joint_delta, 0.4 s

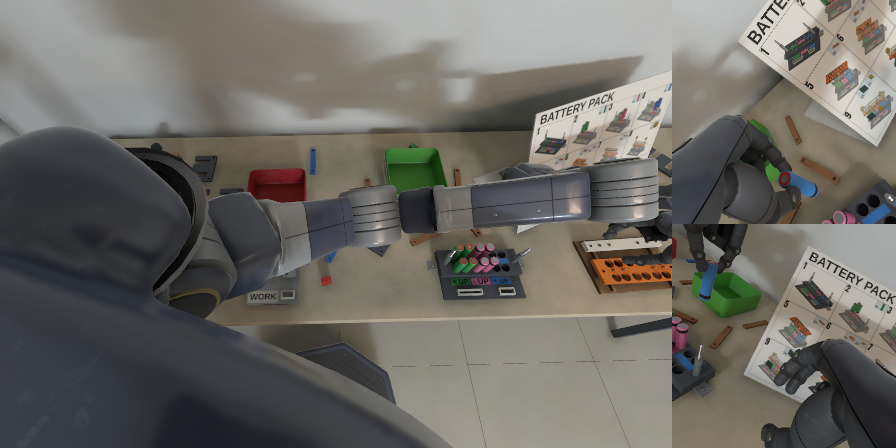R joints 37 68 -50 24 98 -85 -76, 615 -304 992, -8 33 -94, 55 80 23, 40, tips 15 19 125, 24 74 126, 6 74 125, -10 40 66, -21 39 60. L joints -23 58 -41 63 -2 -105 77, 546 -88 1039, -1 0 -100, -89 -46 0, 4, tips 15 -34 124, 16 -61 125, 7 -44 63, -10 -42 56, -22 -41 51. Torso joints 683. Base. Head 34 60. Camera 90 34 1527, 41 27 -87, 55 -83 0

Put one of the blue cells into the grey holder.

R500499500500500501500499t500500500i500499500m500500500r500500500l501500500 L447472475397499597577496t501488496i502512496m500500500r500500500l500500500 B500500500 E500500
